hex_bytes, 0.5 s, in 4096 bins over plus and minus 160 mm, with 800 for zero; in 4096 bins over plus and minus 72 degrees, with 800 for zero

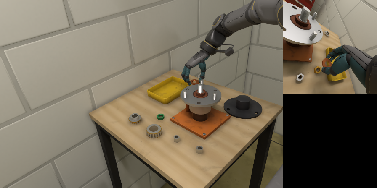R 153 422 762, 0 100 -1, -100 0 -9, 29, tips 13 19 104, 20 60 105, 5 60 105. Base. Camera 504, -6 51 86, 99 12 0

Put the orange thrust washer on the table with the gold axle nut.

7E47FD8CF8068077BBD3B800800800800800800800800800800800800
